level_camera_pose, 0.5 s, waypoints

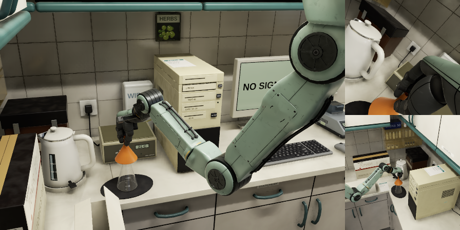R -172 547 1091, -11 98 15, -52 -18 84, 4, tips 20 42 148, 30 65 150, 7 67 149, -13 52 67. Camera 758, 1 38 93, 100 -1 0
R457637523489598515448482584004t500500500i500500500m500500500r500500500

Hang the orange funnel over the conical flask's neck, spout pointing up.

R457642523489598515448482584000t500508498i499498499m500495498
